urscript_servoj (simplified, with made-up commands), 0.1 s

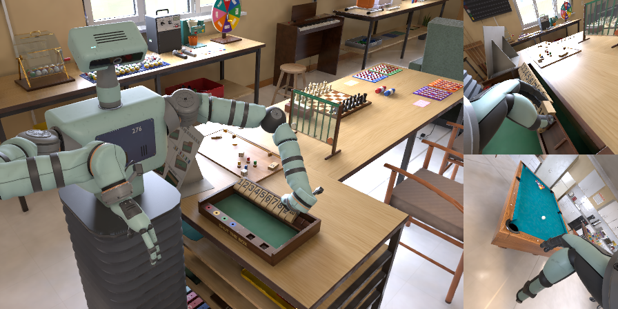R joints 94 75 -71 129 101 -95 107, 434 -174 381, 0 0 -100, 100 0 0, 81, tips 13 -10 103, 20 89 104, 5 90 105. L joints 61 66 -93 81 -134 119 -3, 347 486 83, 0 47 -88, 100 -1 0, 23, tips 12 -22 104, 20 -57 105, 6 -57 105. Torso joints 334. Base. Camera 1020 -470 973, -63 60 -50, 68 73 1
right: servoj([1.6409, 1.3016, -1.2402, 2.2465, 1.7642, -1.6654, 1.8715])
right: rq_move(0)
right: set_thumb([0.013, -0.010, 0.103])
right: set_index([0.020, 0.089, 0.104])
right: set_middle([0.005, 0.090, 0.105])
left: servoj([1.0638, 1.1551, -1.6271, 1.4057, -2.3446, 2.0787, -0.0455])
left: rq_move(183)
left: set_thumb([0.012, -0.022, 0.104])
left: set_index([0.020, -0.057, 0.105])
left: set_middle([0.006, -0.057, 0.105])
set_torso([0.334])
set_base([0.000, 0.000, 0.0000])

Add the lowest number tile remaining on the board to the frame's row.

right: servoj([1.6412, 1.3022, -1.2401, 2.2477, 1.7644, -1.6657, 1.8723])
left: servoj([1.0643, 1.1558, -1.6261, 1.4044, -2.3418, 2.0796, -0.0477])
left: rq_move(231)
left: set_thumb([0.013, -0.029, 0.103])
left: set_index([0.020, -0.053, 0.104])
left: set_middle([0.005, -0.053, 0.103])
set_base([0.000, 0.000, 0.0001])
